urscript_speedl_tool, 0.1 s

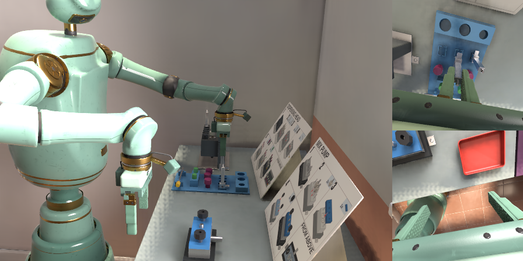R -125 450 824, 0 100 0, -8 0 -100, 110. L 109 494 1398, 1 100 -1, -9 -1 -100, 13. Base. Camera 1404, 1 28 96, 100 -2 0

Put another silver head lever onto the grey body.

speedl(in_tool([0.000, 0.000, 0.000, 0.00, 0.00, 0.00]), a=5) # right
rq_move(0) # right
speedl(in_tool([-0.149, -0.129, -0.094, 0.00, 0.00, 0.00]), a=5) # left
rq_move(255) # left
set_base([0.000, 0.000, 0.00])
